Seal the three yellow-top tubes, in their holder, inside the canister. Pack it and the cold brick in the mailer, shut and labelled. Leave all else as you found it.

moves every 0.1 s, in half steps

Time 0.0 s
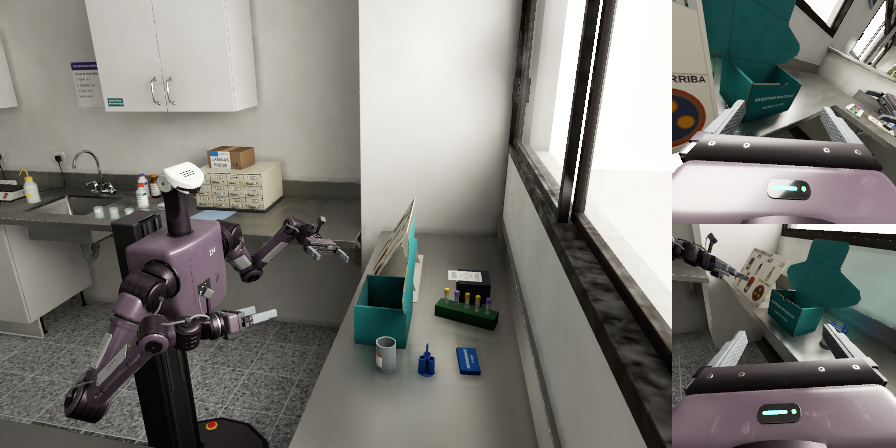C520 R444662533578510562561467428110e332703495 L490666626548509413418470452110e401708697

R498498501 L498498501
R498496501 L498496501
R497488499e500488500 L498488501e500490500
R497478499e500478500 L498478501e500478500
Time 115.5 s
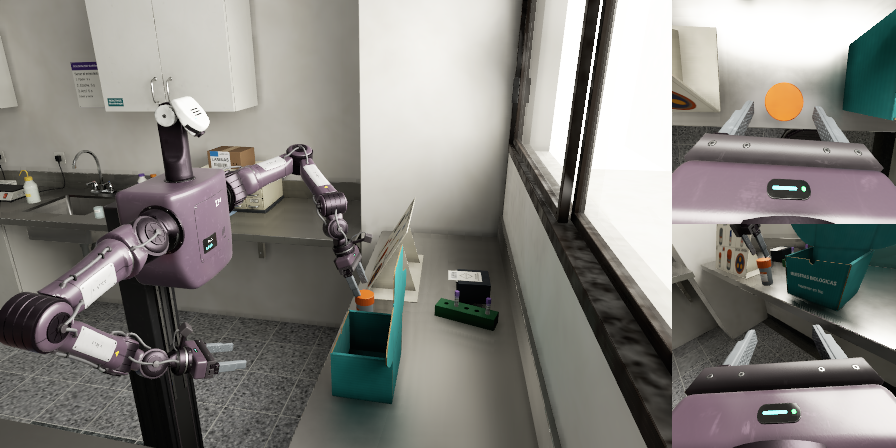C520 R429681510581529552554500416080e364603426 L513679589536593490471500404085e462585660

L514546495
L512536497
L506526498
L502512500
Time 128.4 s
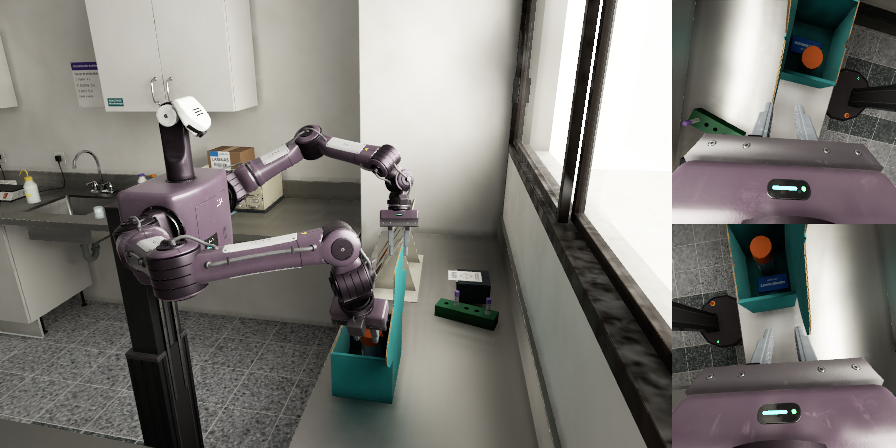C520 R512643469514589544596500471030e427583441 L540638565495593463401499512030e474565628

R558486499480488507500e600444620 L526514509498522498500
R534492500488492503500e566470589 L514510505498514498500
R508494502494498500500
L492498498
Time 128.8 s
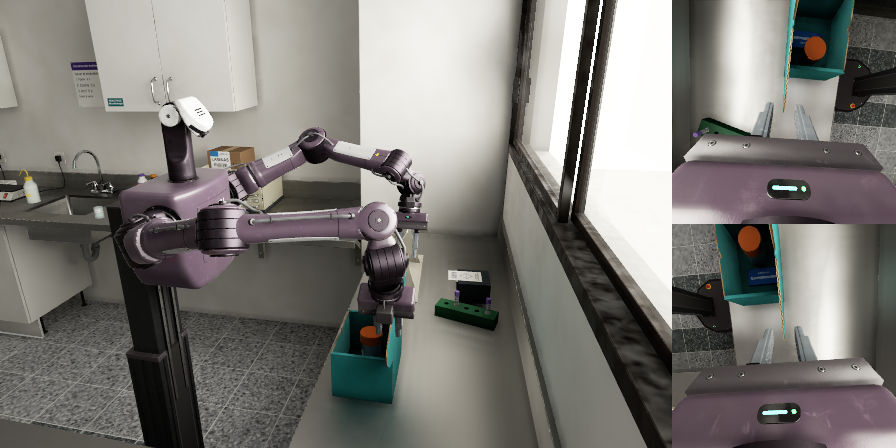C520 R522640469508593537597500477030e440574456 L545641566491592463403500523030e476566622

R490502498
L496500498502500500500
hold
L498502502
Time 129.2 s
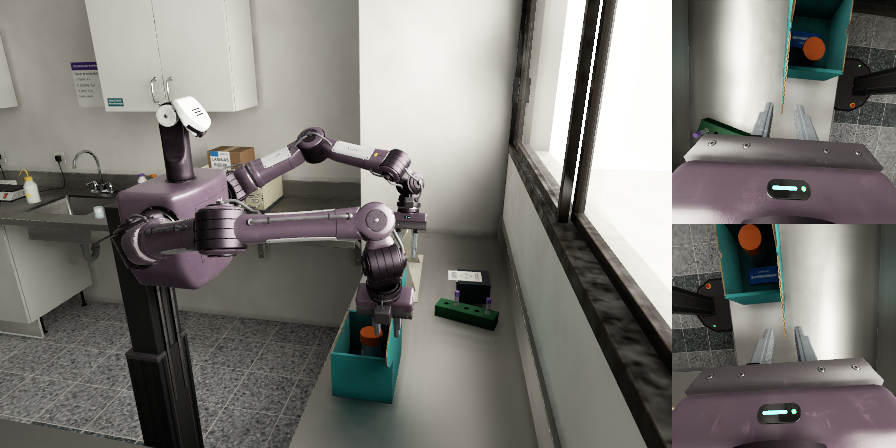C520 R521640468509593536597500476030e440574457 L544641566491593464403500523030e477566621

hold
hold
L494496500
R488500503 L492496498
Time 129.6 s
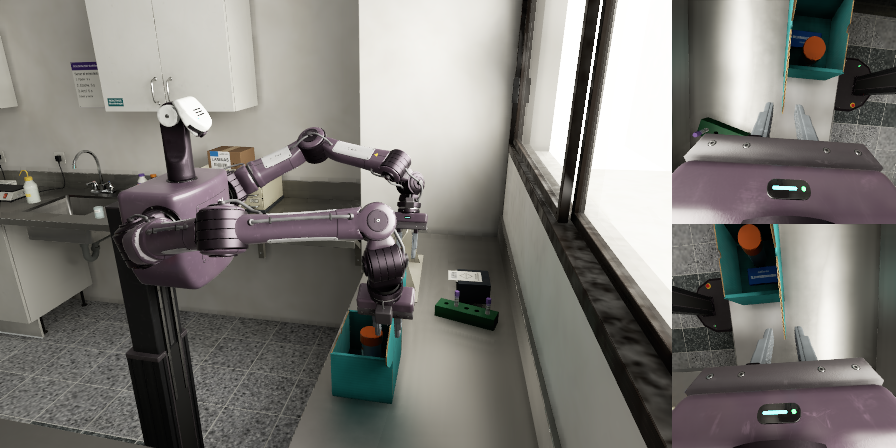C520 R521640468509593536597500476030e440574456 L544641566491593464403500523030e476565622

R488500505
hold
hold
R494502502 L494502502
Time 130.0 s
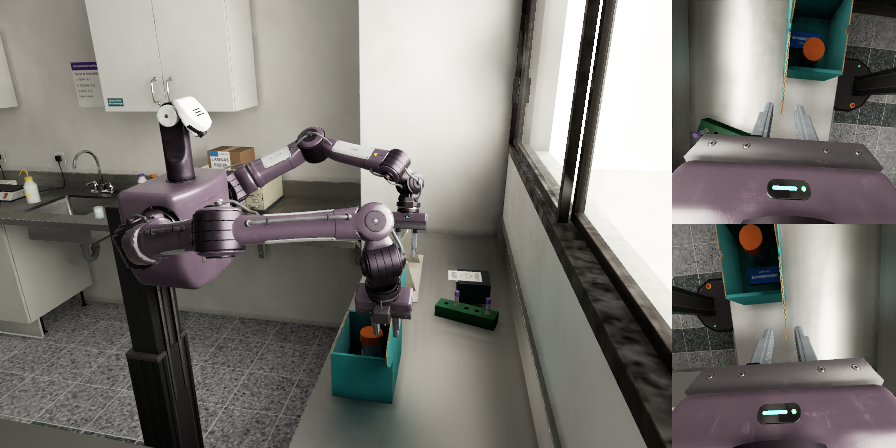C520 R520641469509593536597500476030e439574455 L544640566491593464403500523030e476565622

R498518506500498498500 L494518496
R501534512e506512502 L494534490498500498500
R501540514e504508502 L493540488
R501534514500500498500e506508504 L493534488
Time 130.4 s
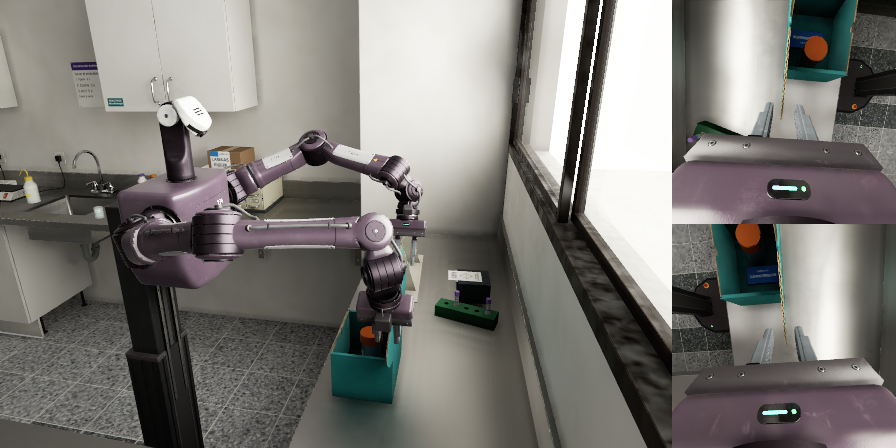C520 R521647470509593536597500477030e438576454 L543647564492593463403501523030e477568623

R499530514 L493532488
R497526512 L494528490
R496516508 L494516492
hold
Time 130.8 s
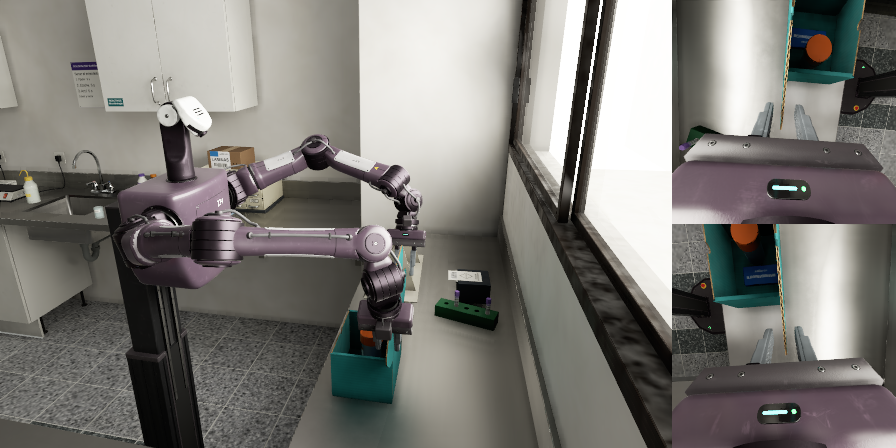C520 R522652473509593537597499477030e438578453 L543653561492593463403501523030e479571623

hold
R494500500500500500470 L496498502500500500470
R496500500
hold
hold
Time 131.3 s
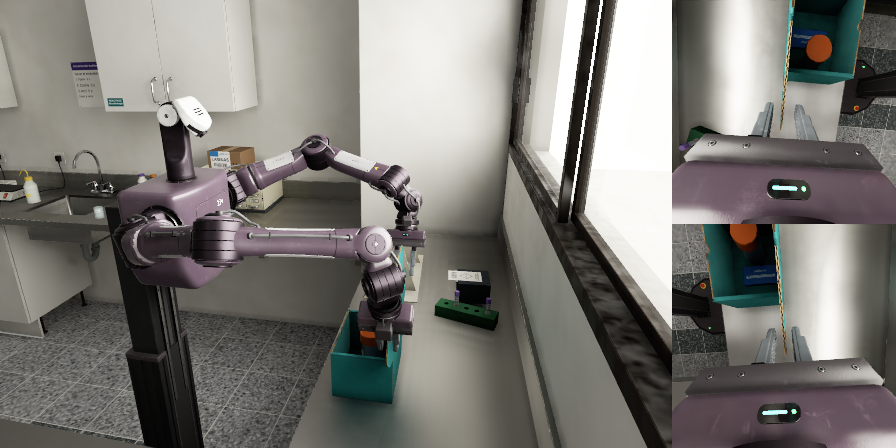C520 R522653473509593537597499477015e438578453 L543652561492593463403501523030e479571623

hold
hold
hold
hold
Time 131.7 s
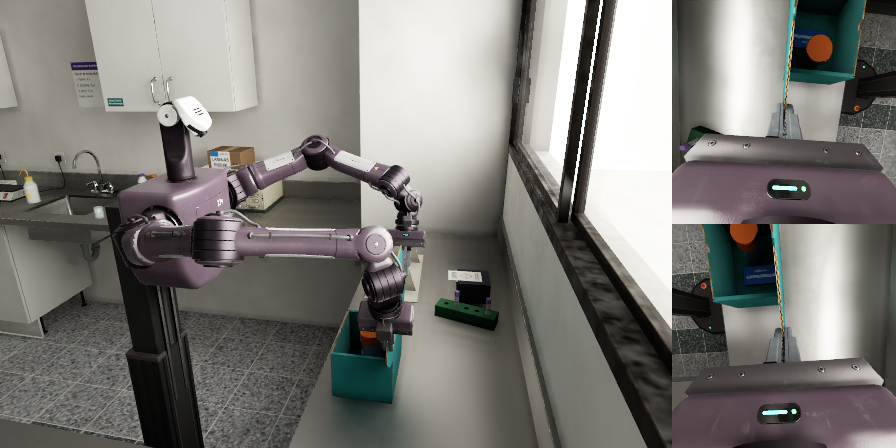C520 R522653473509593537597499477002e439578453 L543653561492593463403501523002e479571623

hold
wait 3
R498498502
L496500500
hold
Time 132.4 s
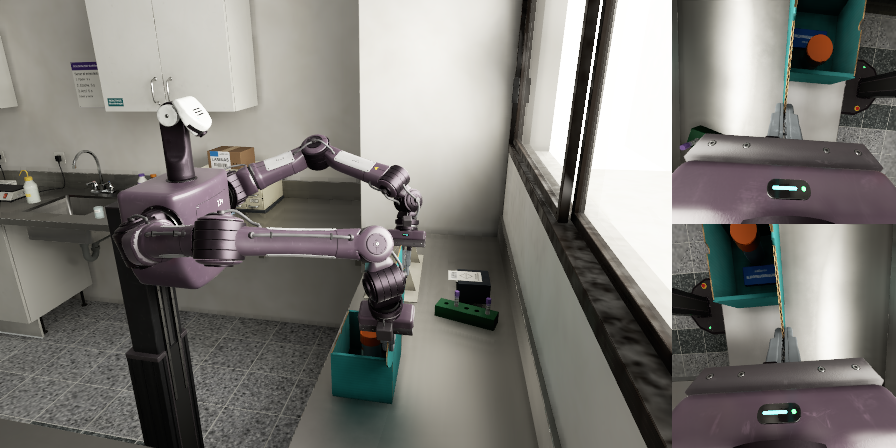C520 R522653473509593537597500477002e439578454 L543653561492593463403501523002e479571623

hold
R488500505498512498500 L486500503500488500500
R478500507498524500500 L476500503500474500500
R472500511500532500500 L470500503500466500500
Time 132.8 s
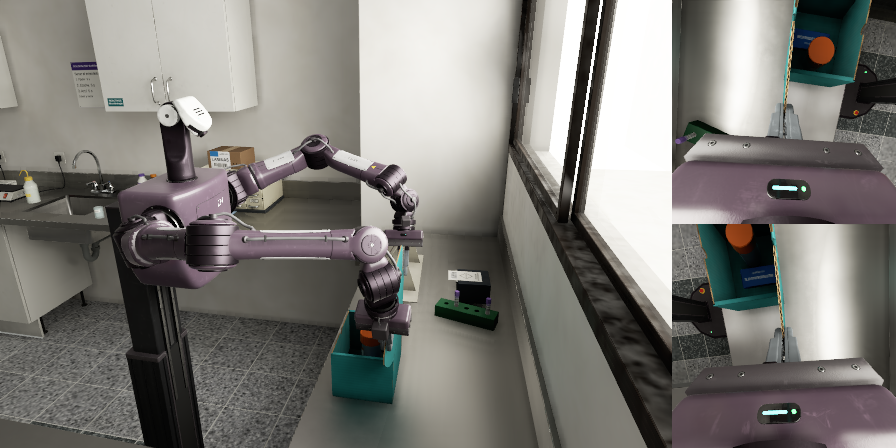C520 R521653473511593536596499471002e435579449 L542653562495593463402501517002e477572628

R471498513500536500500 L468500501500464502500
R473498515500538500500 L470500499500464502500
R475498515502538498500 L470500497500462502500
R477498519502538498500 L470500495500462502500
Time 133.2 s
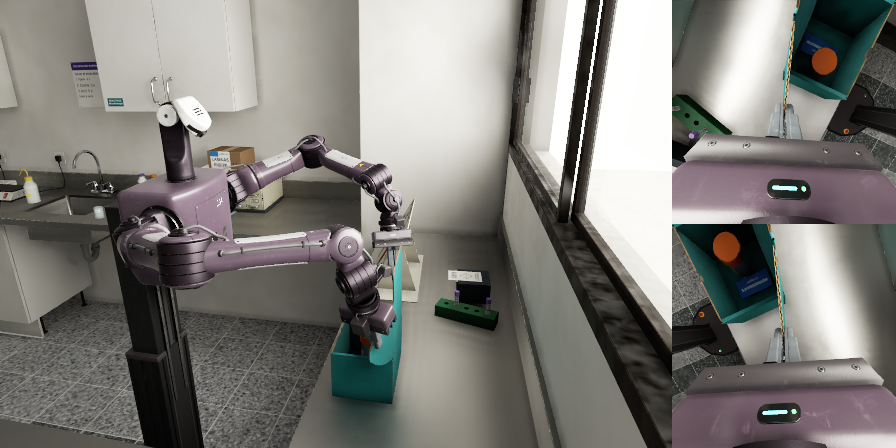C520 R515653476522593530582499443002e426582440 L535653562507593463401502486002e474574638

R477498521500538500500 L470500493500462502500
R479498521500538500500 L470500491500462502500e494500510
R479498523500536500500 L470500491500464502500
R481498523500536500500 L471498489500464502500
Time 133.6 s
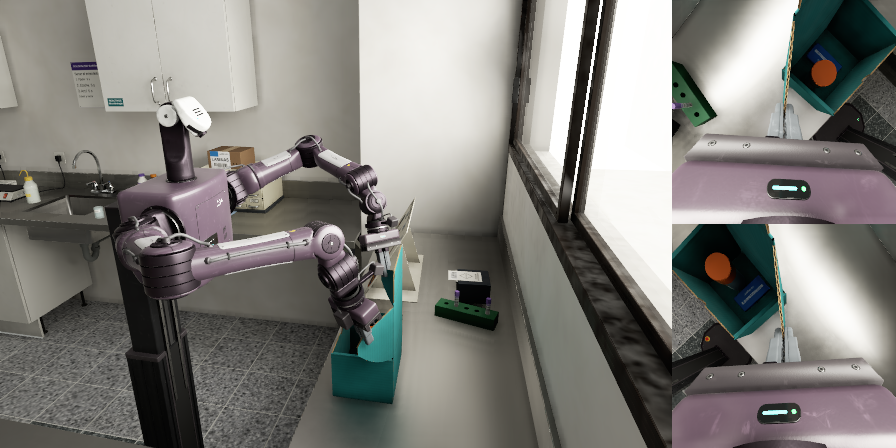C520 R510652480530593523563499422002e421584436 L529653560517592466409501458002e472575643

R483500525500538500500 L473498487500464502500
R483500525500538500500 L475500485500464502500
R485498527500536500500 L475500483500464502500
R487498527500536500500 L477500481500462502500
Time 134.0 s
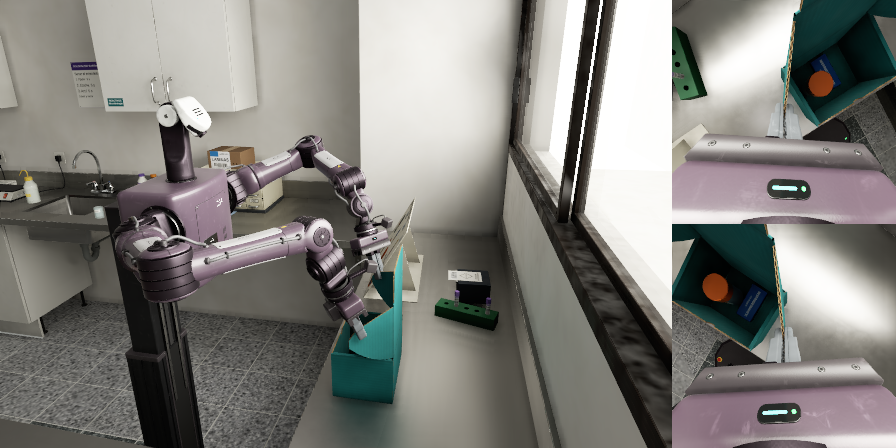C520 R507653485535593514538500407002e421585436 L524653557526592472424501435002e473575642

R489498529500536500500e523488517 L477498481500462502500
R491498528500536500500e527488521 L479500479500464502500
R493498528500536500500 L481500479500464502500
R495498528500538500500 L483500477500462500500
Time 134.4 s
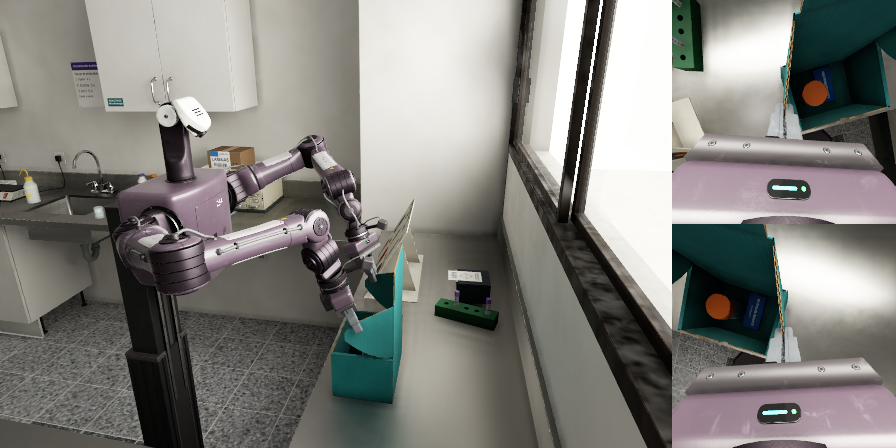C520 R506653491537593504510500401002e425583439 L520653552532592480446501416002e476573635

R497500530500538498500e536470536 L483500477500462500500
R497502528500536496500e532454541 L485502477498464498500
R495502528498534494500e532468539 L483504479496466494500
R489512525495528484500e523494523 L479514485493472484500
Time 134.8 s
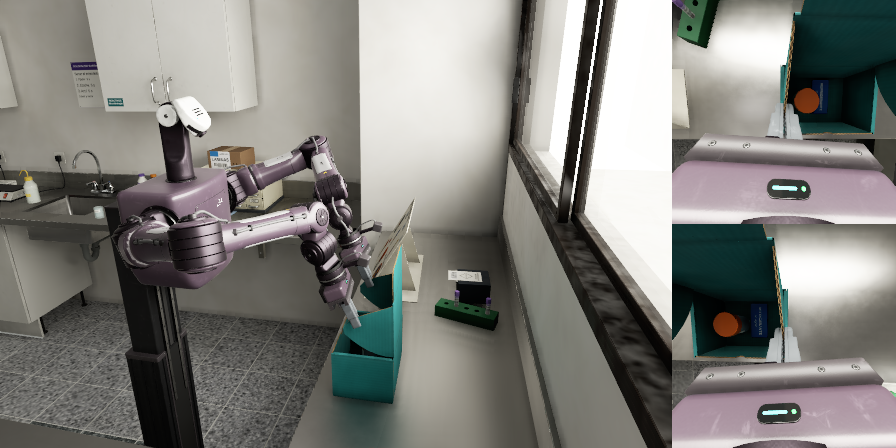C520 R506653497539592493483500402002e432576447 L517653547539591489472501404002e478572625

R481522517495518474500 L476522493493482474500
R474528511493508468500 L472528499493492468500e505508488
R474530507490502466500 L474532503490498466500e505512488
R476534503490500464500 L478534507492502464500
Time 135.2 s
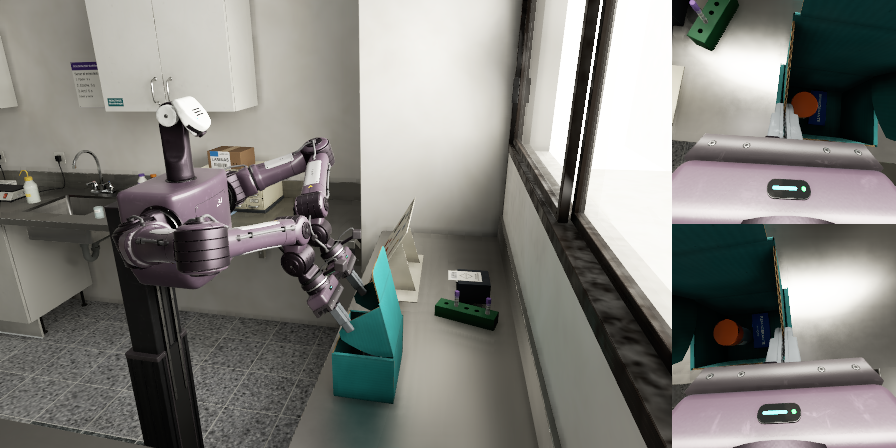C520 R501659500559579485474501403002e433579447 L512659546560579487480500402002e480574622

R480534503490498466500 L480534509492502466500
R484530503491498472500e508538500 L484532507495502470500
R488524501493498478500 L488524505495502478522
R494512500495500488500 L492512502497500488500
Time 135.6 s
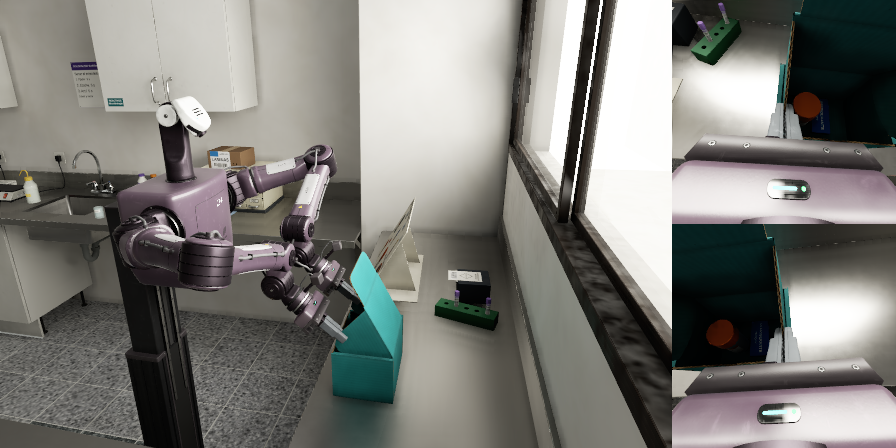C520 R498666500576563482476500403002e434587446 L510666547576563482477500403002e482579616

hold
L496498502
hold
hold
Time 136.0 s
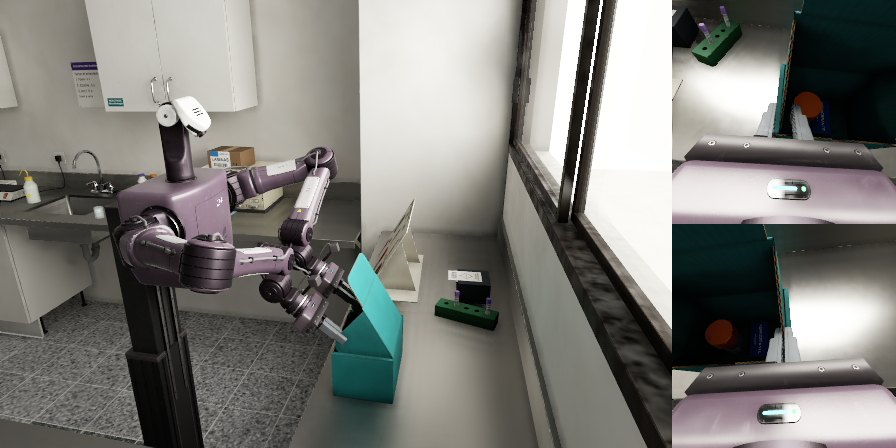C520 R498666500576562481476500403002e435587446 L509666547577561482478500402024e482580615

hold
hold
hold
hold
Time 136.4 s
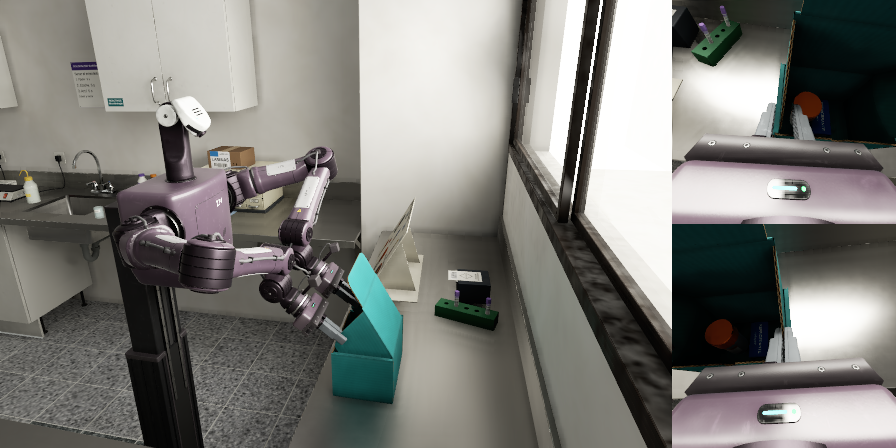C520 R498666500576562481476500403002e435587446 L509666547577562482478500402024e482580615

L500498500
R500500500
hold
hold
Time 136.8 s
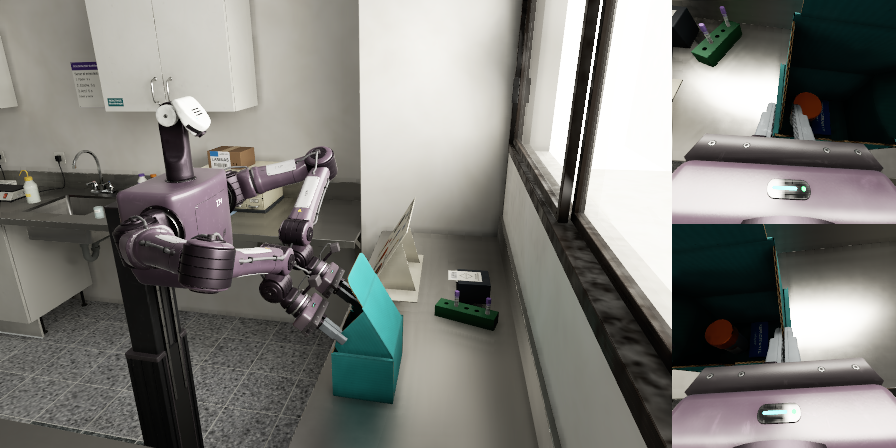C520 R498666500576562481476500403002e434587446 L509666547577562482478500402024e482580615

L474476507502504500538
L454454510504510502500e488460511
L462450508508520508500e480452543
L482454505513528511500e472460581
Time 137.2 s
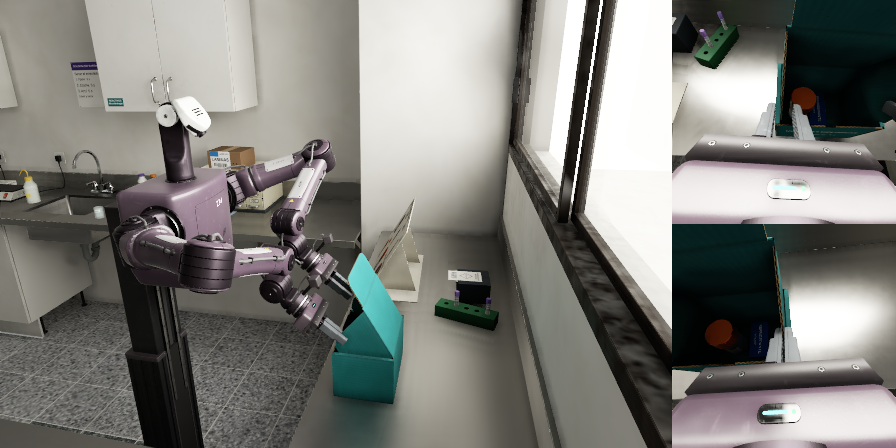C520 R498666500576562481476500403002e435587446 L503659549574564479470503405024e480573619

R498502502500500496500 L492456506513532511500
R496506504498500494500 L496454506513534511500
R496506502498500492500 L496452506513534511500
R496506502498498492500 L496452506510534510500
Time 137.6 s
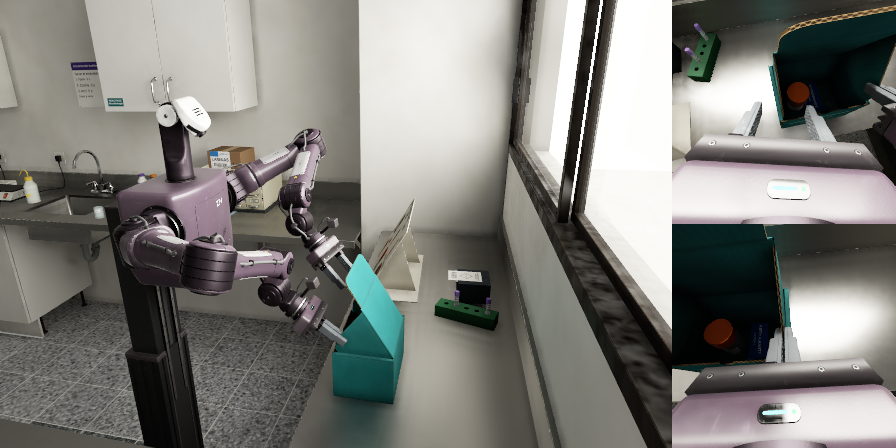C520 R498667500579559481476500403002e435588446 L503649550561573469447508415062e472568639

R494506500498500492500 L496452504510534510500
R494506500498500492500 L498452502513536511500
R496508500498500492500 L500454500513534511500
R496506500498500492500 L502456496510534510500
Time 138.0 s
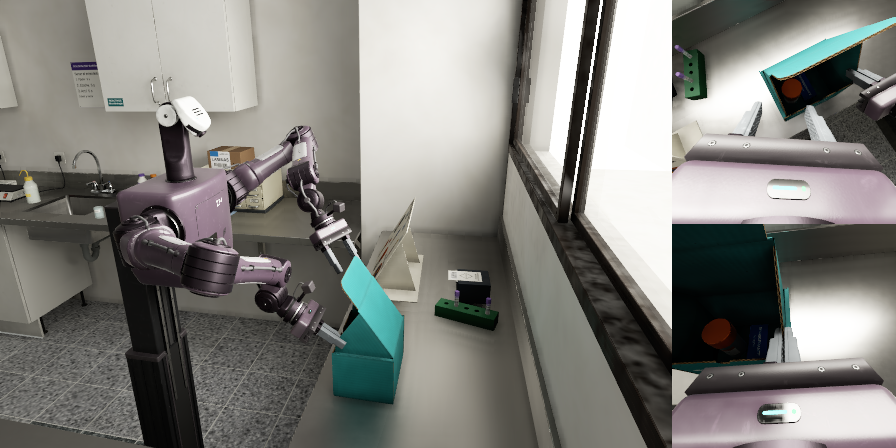C520 R498669500582554480477500403002e436590447 L503639551546580461427510433062e465567650

R496504500 L502460492510534510500e490486502
R496500500 L502462490511534512500e496480492
L501464484511534512500
L501468480511534512500
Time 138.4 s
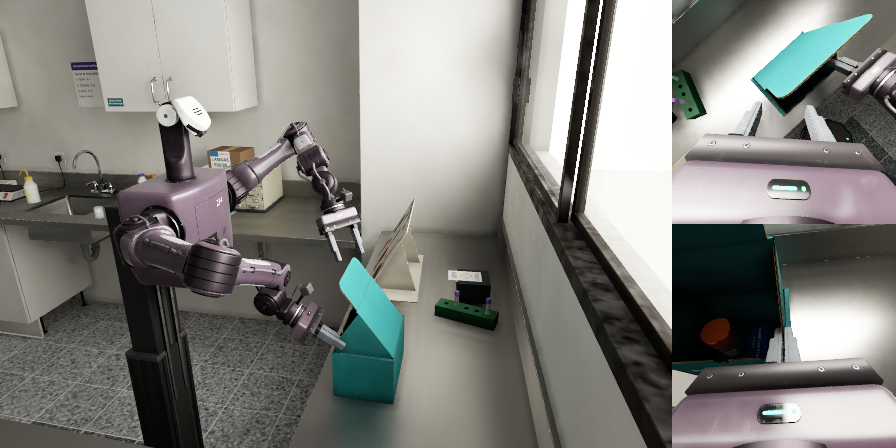C520 R498670500583552480477499403002e436590447 L504631548528586458411507455062e464564649

L503470476511534512500
L503474472510534510500
L504480466508534510500
L506484462509534512500
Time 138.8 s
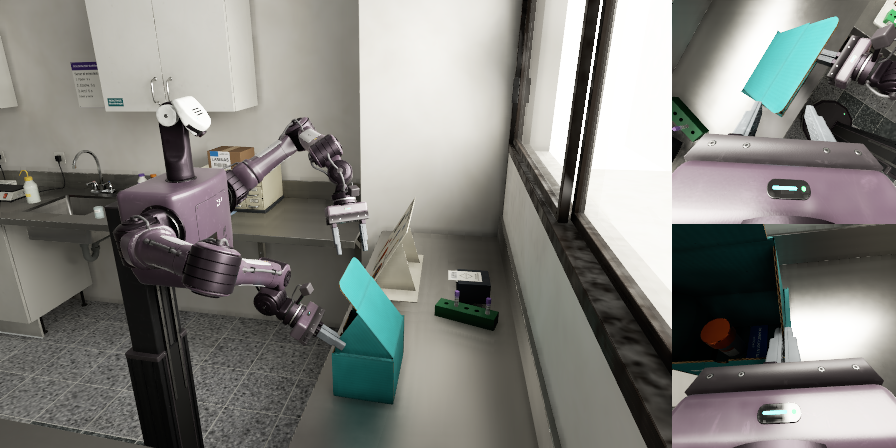C520 R498670500583552480477499403002e436590447 L505625542510591459402502480062e467559639

L508492460509534512500
L510498455508534510500
L512504451508536510500
L514510451508534508500
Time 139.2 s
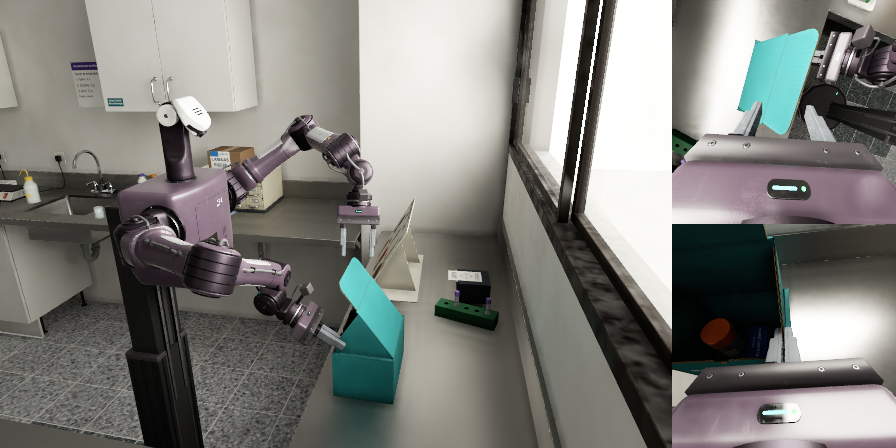C520 R498670500583552480477499403002e436590447 L508625533492593465400494507062e471556622

L514512457508528506500
L511512467506522504500
L503508484502512502500
L500502496
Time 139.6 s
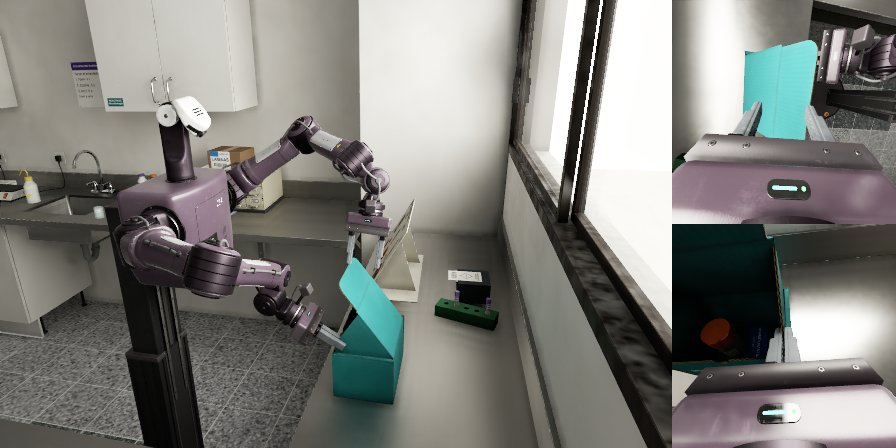C520 R498670500583552480477500403002e436590447 L511627525483595472403490523062e472555606

L498498504500500500500
hold
hold
L494524502
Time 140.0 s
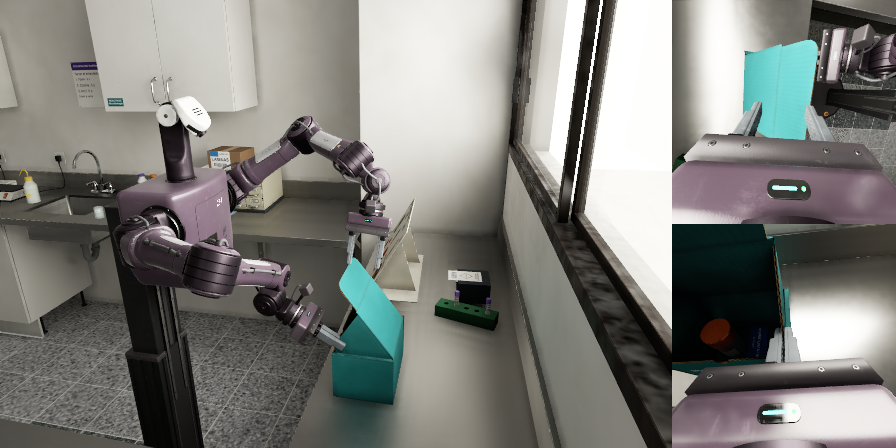C520 R498670500583552480477500403002e436590447 L511627525483594472403489523062e472555606

L488548503
L486558505500500502500
L490568506
L494574504
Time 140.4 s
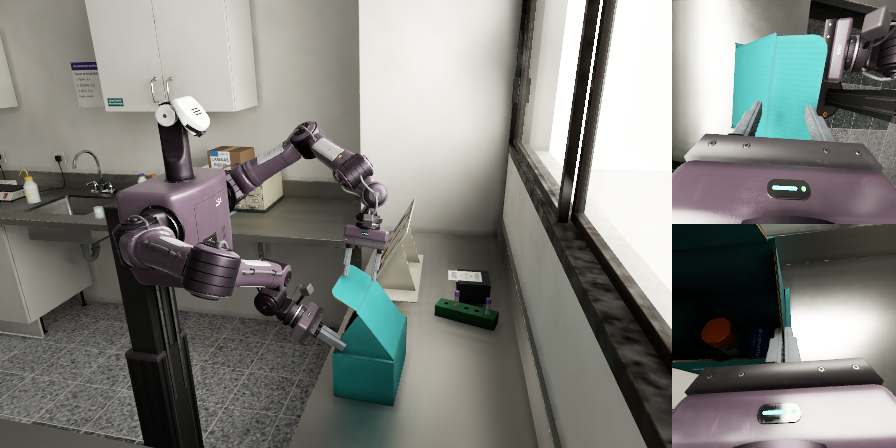C520 R498670499583551479475500403002e436591447 L508638526481594472404488523062e475560608

L494568502
L504562500
L516558497
L524558497502500496500
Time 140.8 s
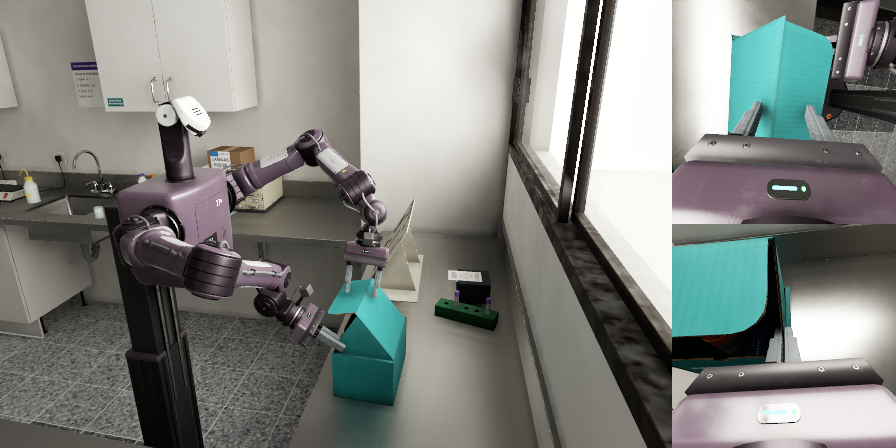C520 R497671499583552479475500403002e436591447 L510649525483594471403489523063e478566608

R498490506500496500518 L526552497502500494500
R498490506 L518538499
hold
L498512504500500500500
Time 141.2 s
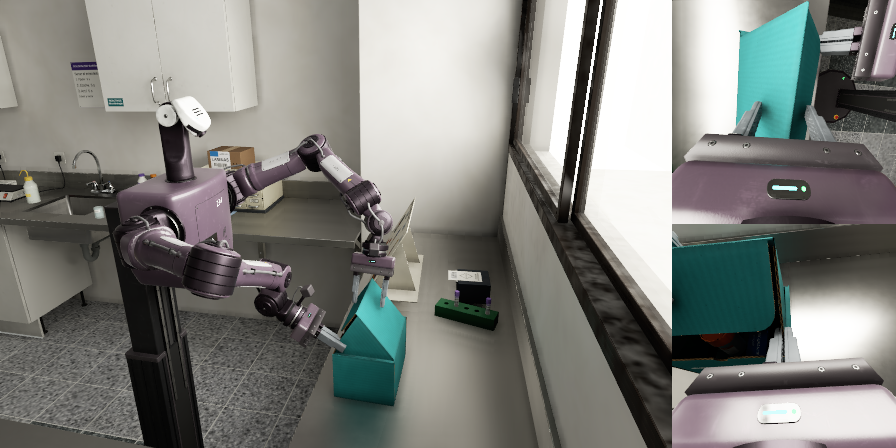C520 R498670499583552479476500403006e436590447 L514655524485595472403492523063e479568605

R494494508500498498500
L496504504
hold
hold
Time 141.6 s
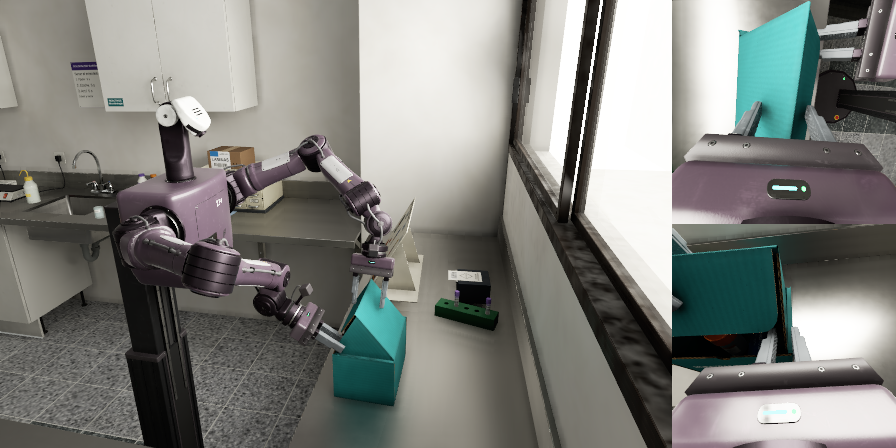C520 R497670500583552480477500403020e436589447 L514656524486595471403493523063e479569606

hold
hold
R498498506
hold
hold
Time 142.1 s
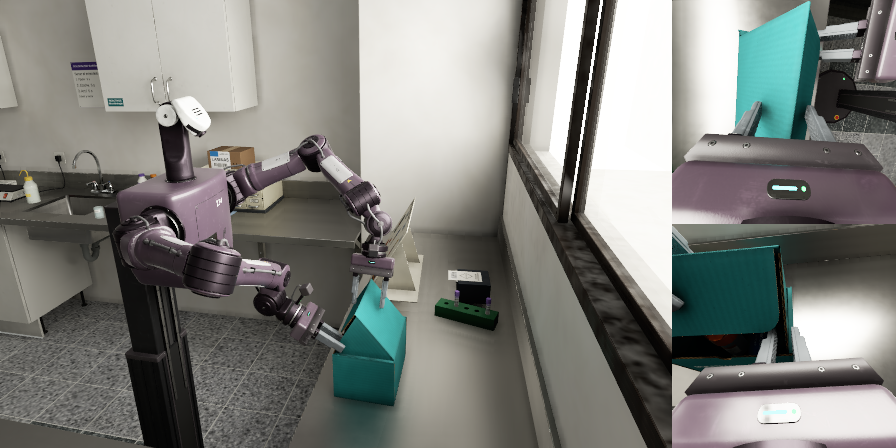C520 R498670500583552480477500403020e436590448 L514656524486595471403493523063e479569606

hold
R480488507
R465478512 L496504504
R465478512e483578483 L494508506500500494500
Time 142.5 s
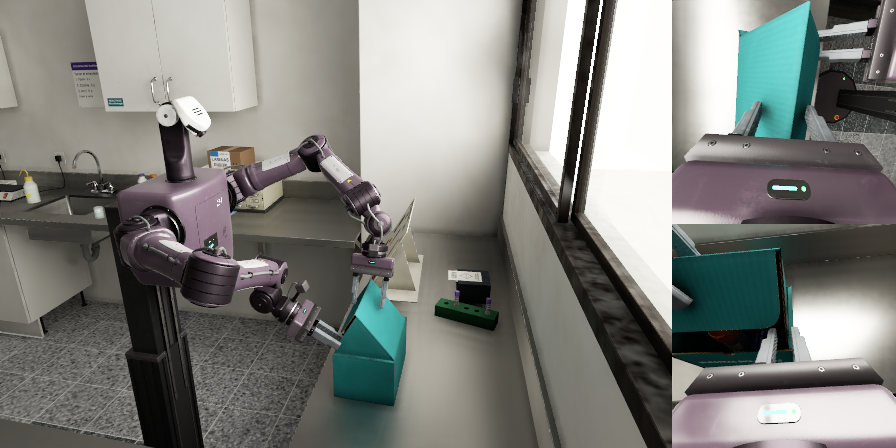C520 R494668501583552480477500403020e434596445 L514656524486595471403493523063e479569606

R473482513e473602485 L490514506499500488500
R478486509e465604488 L488516507497498484500
R488492501e474556493 L486520507495498480500
Re494514498 L484520507495500478500e499498526
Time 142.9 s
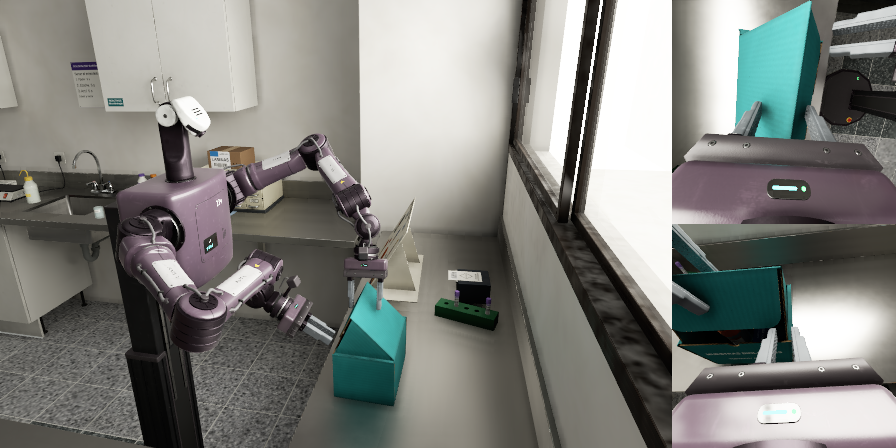C520 R490665502583552480477500403020e428615442 L512659525498595469403505523063e479569612

L486520507495500476500
L486522507495500476500
L488522507495500478500
L488522505495500478526
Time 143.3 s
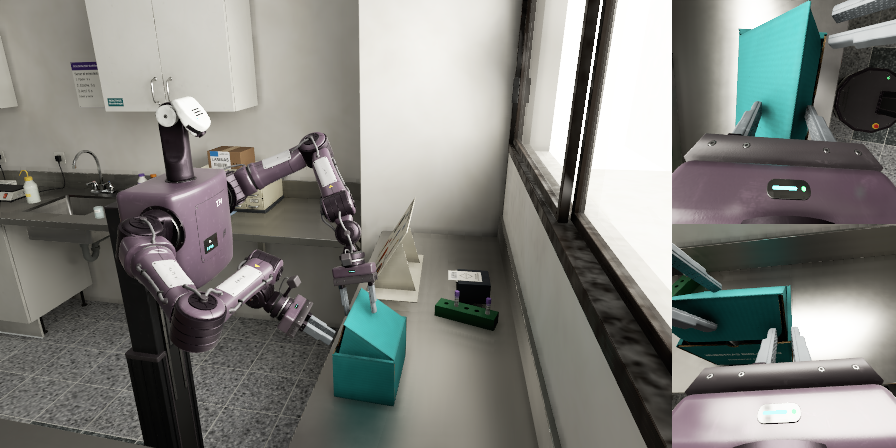C520 R490665502583552480477500403020e428614442 L509663525514592465405523522063e479569617

L488522505495500480500
L488522505497500486500
L488518505502500500500
L488512503503500514500
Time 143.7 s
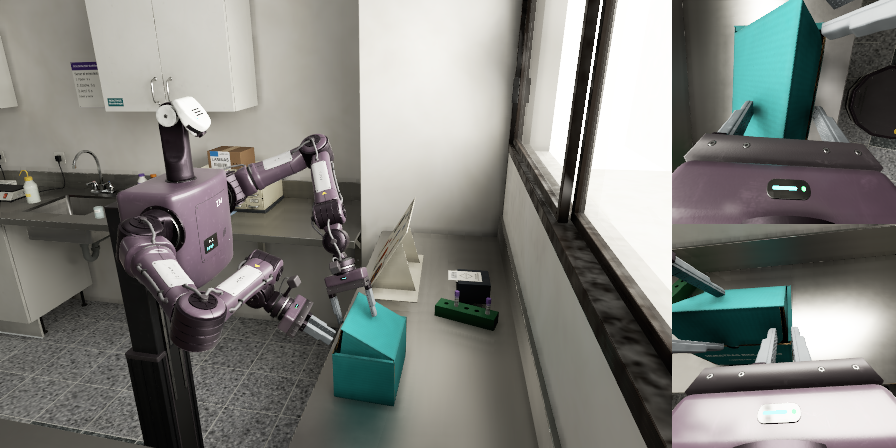C520 R490665502583552480477500403020e428614442 L507667526524590463408533522087e479570618

L486510503505500518500
R496498504 L482512505505502520500
L482510505505500520500
L480510505505500520500
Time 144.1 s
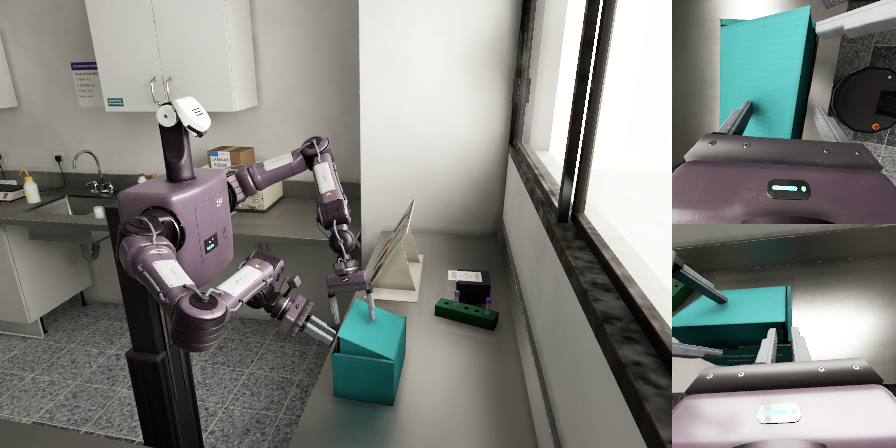C520 R490666502583552480477500403020e428614442 L505669527512593466405520522089e480572617

L480512505505500520500
L482514505503500518500
L486514503503500516500
L488512503503502514500
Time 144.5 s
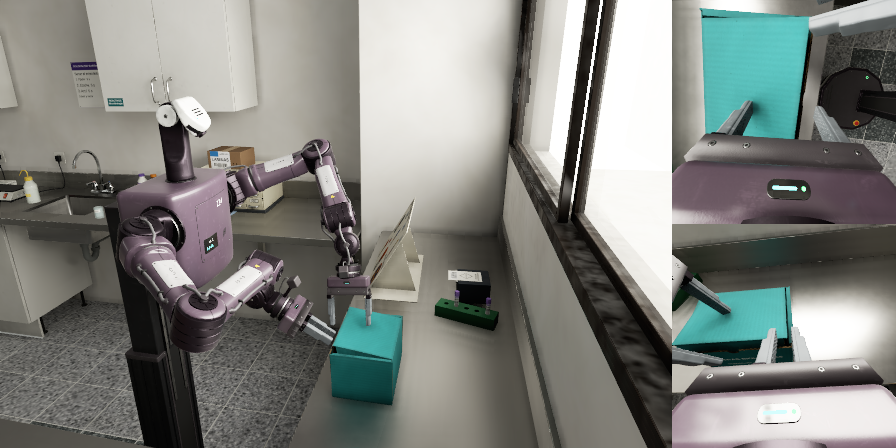C520 R490665502583552480477500403020e428614442 L502672527500595468403508522089e481574615

L490512502503502514500
L490512502503500512500
hold
hold
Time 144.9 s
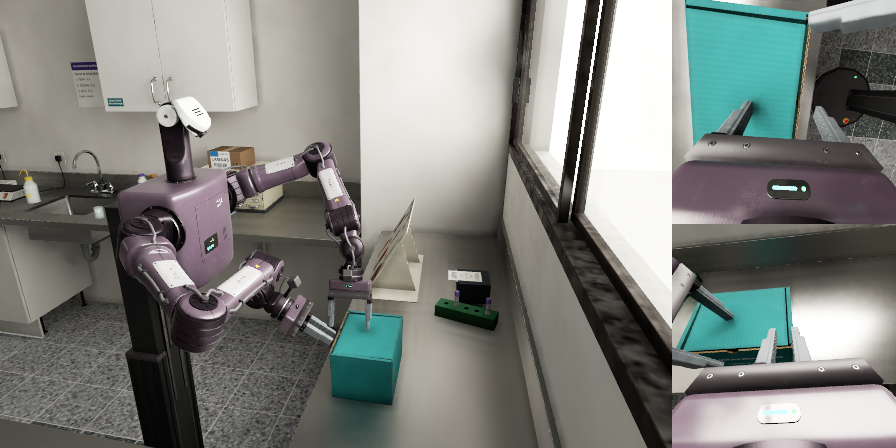C520 R490666502583552480477500403020e428614442 L501674528494595469403501523089e481576614

hold
hold
hold
hold
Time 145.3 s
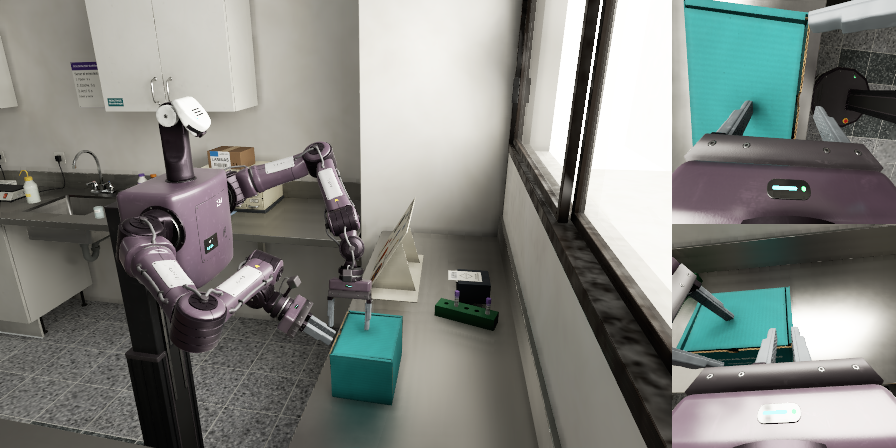C520 R490665502583552480477500403020e428614442 L501674528493595470403501523089e481576614

hold
hold
hold
hold
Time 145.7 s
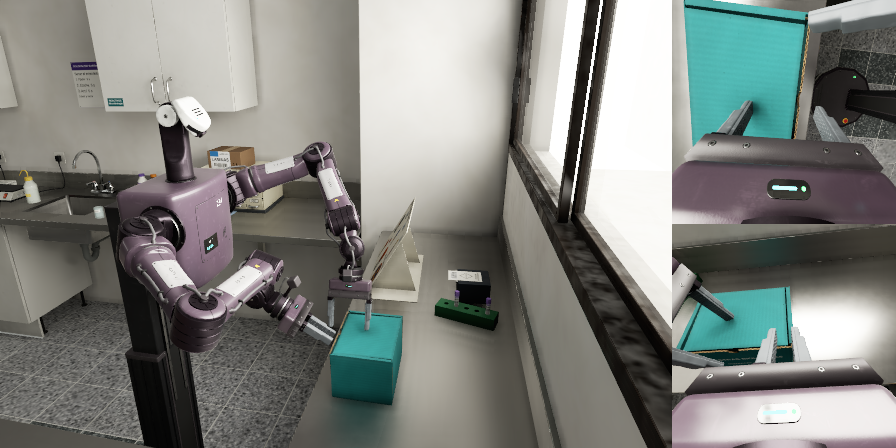C520 R490665502583552480477500403020e428614442 L501674528493595470403500523088e481576614

hold
hold
hold
R524486509498498500500 L504472506498498500460
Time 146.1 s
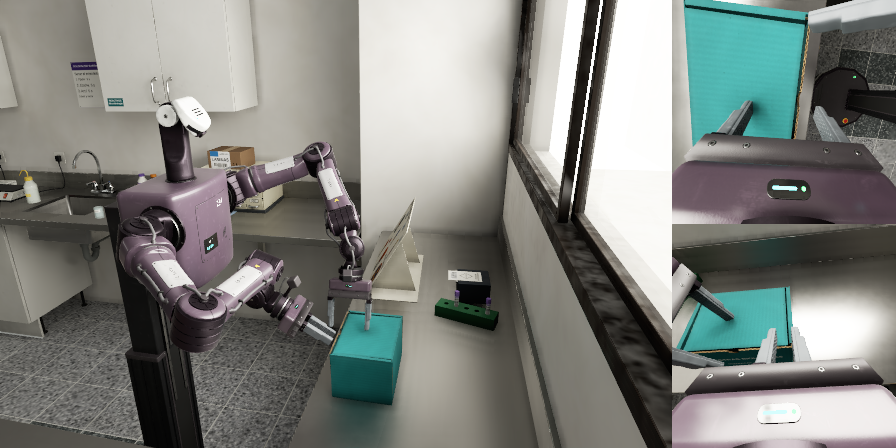C520 R490665502583552480477500403020e428614442 L501674528493595470403500523088e481576614

R557476513 L515446515496494500460
R581474516500494502500 L534442534490488500460
R589482518500492502500 L548452552484480503500
R583484514500490498500 L557454559480478503460
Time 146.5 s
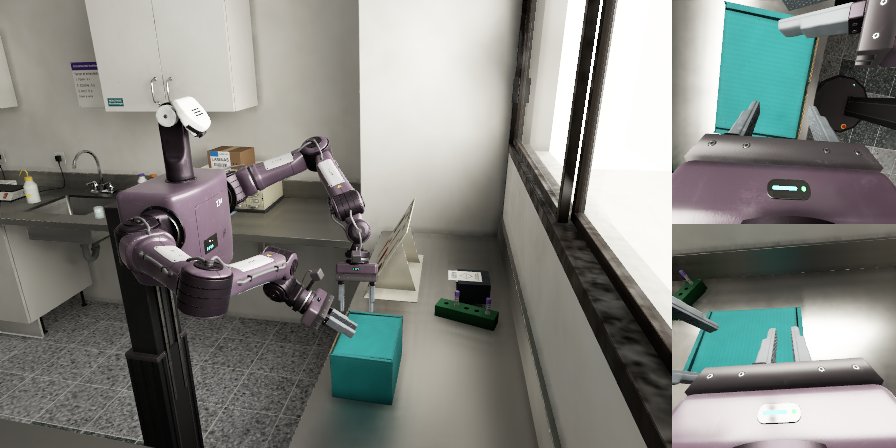C520 R507661504584552483480499402020e433596444 L508663534496593462401501514061e479573625

R562490509502492498500 L557454559482478501460
R532492505502494500500 L541452554484480501460e477498561
L518448545486482501460
L478444533492490500460
